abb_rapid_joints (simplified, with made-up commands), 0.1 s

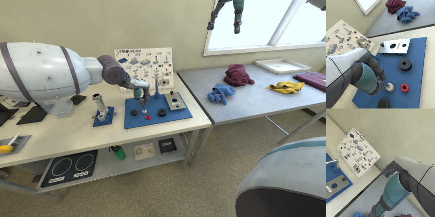R joints 40 99 20 97 98 -82 10, 601 -620 411, 0 0 -100, 100 0 0, 119, tips 21 -14 152, 30 130 154, 6 130 155. L joints 132 18 -105 99 86 -41 21, 684 -206 87, 0 0 -100, -42 91 0, 1, tips 21 -46 153, 34 -67 154, 9 -69 154. Torso joints 390. Base. Camera 221 -45 478, 62 -40 -68, -54 -84 0
T_ROB_R: MoveAbsJ [39.8,99.5,20.5,96.5,97.5,-81.6,9.8], v10, fine, tool0;
T_ROB_R: g_MoveTo 119.0;
T_ROB_R: Set_thumb [21.3,-13.6,151.9];
T_ROB_R: Set_index [30.0,129.6,153.6];
T_ROB_R: Set_middle [5.7,130.3,154.5];
T_ROB_L: MoveAbsJ [132.1,17.6,-105.5,99.4,86.4,-41.3,20.9], v10, fine, tool0;
T_ROB_L: g_MoveTo 1.0;
T_ROB_L: Set_thumb [21.2,-46.5,152.7];
T_ROB_L: Set_index [33.6,-66.7,154.5];
T_ROB_L: Set_middle [9.0,-69.1,154.1];
Set_torso [390.2];
Set_base [0.0,0.0,0.0];

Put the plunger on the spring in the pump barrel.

T_ROB_R: Set_thumb [21.2,-13.5,151.9];
T_ROB_L: g_MoveTo 0.0;
T_ROB_L: Set_thumb [22.4,-50.5,151.4];
T_ROB_L: Set_index [32.8,-64.6,153.4];
T_ROB_L: Set_middle [9.1,-67.0,153.1];
Set_base [0.1,0.1,0.0];
